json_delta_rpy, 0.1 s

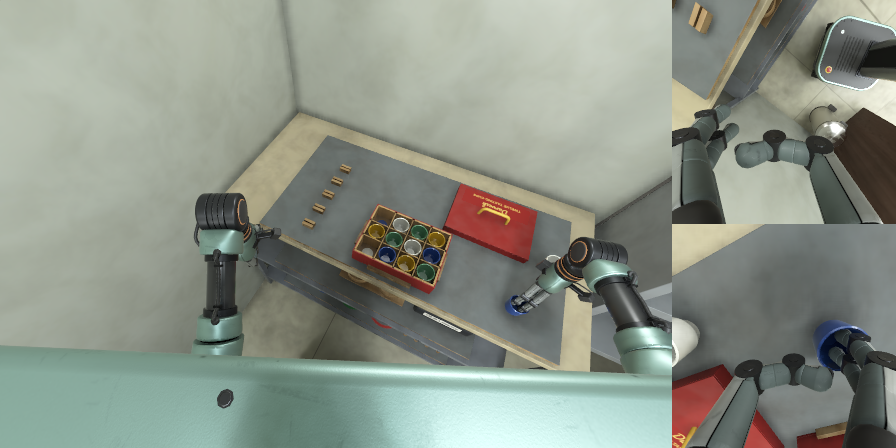R 389 -538 914, 0 0 -100, -71 70 0, 19, tips 0 25 99, 12 63 147, -12 59 147. L 403 214 1038, 7 0 -100, -98 -18 -7, 20, tips 0 -25 98, 12 -66 146, -12 -59 147. Base. Camera 121 1 1677, 52 2 -85, 4 -100 0

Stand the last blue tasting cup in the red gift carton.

{"right": {"grip": 0.13, "index": {"index_x": 0.0, "index_y": 0.9, "index_z": 0.0}}, "left": {"grip": 0.15, "thumb": {"thumb_x": 0.0, "thumb_y": -1.1, "thumb_z": 1.0}}}
